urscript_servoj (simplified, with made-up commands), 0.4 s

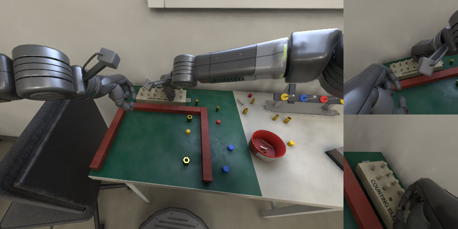R joints 121 8 -117 88 70 -44 68, 581 84 27, 11 3 -99, 87 48 11, 1, tips 18 34 107, 19 54 109, 7 46 63, -10 42 56, -22 42 51. L joints 144 63 -120 135 75 -59 96, 441 169 113, 7 -38 -92, -99 -17 0, 7, tips 18 -32 106, 18 -63 108, 6 -44 74, -10 -40 66, -22 -39 59. Torso joints 180. Base. Camera 160 12 407, 64 9 -76, 12 -99 -2
right: servoj([2.1159, 0.1342, -2.0367, 1.5439, 1.2236, -0.7641, 1.1819])
right: rq_move(252)
right: set_thumb([0.018, 0.034, 0.107])
right: set_index([0.019, 0.054, 0.109])
right: set_middle([0.007, 0.046, 0.063])
right: set_ring([-0.010, 0.042, 0.056])
right: set_little([-0.022, 0.042, 0.051])
left: servoj([2.5178, 1.0925, -2.0903, 2.3620, 1.3036, -1.0342, 1.6756])
left: rq_move(237)
left: set_thumb([0.018, -0.032, 0.106])
left: set_index([0.018, -0.063, 0.108])
left: set_middle([0.006, -0.044, 0.074])
left: set_ring([-0.010, -0.040, 0.066])
left: set_little([-0.022, -0.039, 0.059])
set_torso([0.180])
set_base([0.000, 0.000, 0.0000])

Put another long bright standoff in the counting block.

right: servoj([2.1169, 0.1402, -2.0206, 1.5444, 1.2312, -0.7783, 1.1668])
right: rq_move(229)
right: set_thumb([0.018, 0.029, 0.107])
right: set_index([0.018, 0.062, 0.108])
right: set_middle([0.007, 0.045, 0.068])
right: set_ring([-0.010, 0.040, 0.059])
right: set_little([-0.021, 0.039, 0.054])
left: servoj([2.5232, 1.0945, -2.0879, 2.3627, 1.3088, -1.0372, 1.6720])
left: set_thumb([0.018, -0.031, 0.107])
left: set_middle([0.007, -0.044, 0.074])
left: set_little([-0.021, -0.039, 0.059])
set_torso([0.179])
set_base([0.000, 0.000, 0.0002])
